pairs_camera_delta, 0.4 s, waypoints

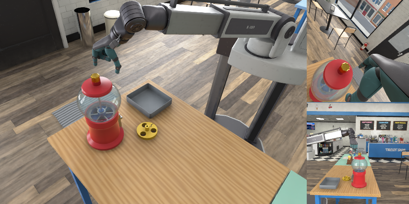R -174 -130 812, -4 73 68, -90 -32 29, 51, tips 15 0 122, 15 95 121, 6 37 87, -9 31 78, -18 33 70. Base. Camera 835, 3 -73 -68

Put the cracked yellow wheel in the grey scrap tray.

position x=+68 y=-1 z=+73 rotation rx=+0.4 ry=-6.7 rz=-6.6 grip=-21 thumb thumb_x=+0 thumb_y=+15 thumb_z=+0 index index_x=+0 index_y=-14 index_z=+2 middle middle_x=+0 middle_y=+0 middle_z=+0 ring ring_x=+0 ring_y=+0 ring_z=+0 little little_x=+0 little_y=-1 little_z=+0 | base forward=+0 left=+0 turn_left=+0.0
